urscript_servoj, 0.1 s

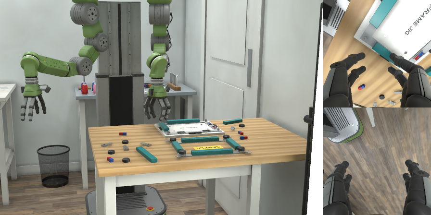R joints 50 -28 62 71 130 134 103, 307 -464 73, 0 0 -100, 92 -38 -1, 126, tips 18 -74 147, 18 74 147, -18 74 147, -18 -74 147. L joints -15 -24 64 63 43 -124 -86, 454 100 68, 6 0 -100, 80 59 4, 56, tips 19 36 147, 18 -36 147, -18 -36 147, -18 36 146. Torso joints 759. Base. Camera 2313 -312 509, -95 22 -20, 23 97 0
servoj([0.8676, -0.4872, 1.0891, 1.2411, 2.2718, 2.3432, 1.7977]) # right
rq_move(0) # right
set_thumb([0.018, -0.074, 0.147]) # right
set_index([0.018, 0.074, 0.147]) # right
set_middle([-0.018, 0.074, 0.147]) # right
set_ring([-0.018, -0.074, 0.147]) # right
servoj([-0.2605, -0.4219, 1.1140, 1.1076, 0.7456, -2.1674, -1.4931]) # left
rq_move(142) # left
set_thumb([0.019, 0.036, 0.147]) # left
set_index([0.018, -0.036, 0.147]) # left
set_middle([-0.018, -0.036, 0.147]) # left
set_ring([-0.018, 0.036, 0.146]) # left
set_torso([0.759])
set_base([0.000, 0.000, 0.0000])

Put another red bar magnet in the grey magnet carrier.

servoj([0.8688, -0.4871, 1.0892, 1.2407, 2.2726, 2.3435, 1.7965]) # right
servoj([-0.3789, -0.2948, 1.0946, 0.9734, 0.7004, -2.0881, -1.2015]) # left
